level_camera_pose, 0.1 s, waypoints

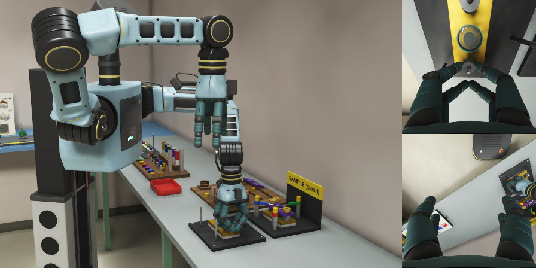R 24 185 892, 0 100 0, 16 0 99, 112, tips 19 -66 131, 19 66 131, -19 66 131, -19 -66 131. L 96 516 1155, 3 99 -10, 92 1 39, 16, tips 19 15 131, 19 -17 131, -19 -6 128, -19 6 128. Base. Camera 566, 0 20 98, 100 -1 0
R506546473500600500516500599112t500500500i500500500m500500500r500500500 L524629539503599490592501539016t500500500i500500500m500500500r500500500 B500500500

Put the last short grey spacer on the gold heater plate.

L524629539504599490592500539002t500489496i500519492m500506497r500494497
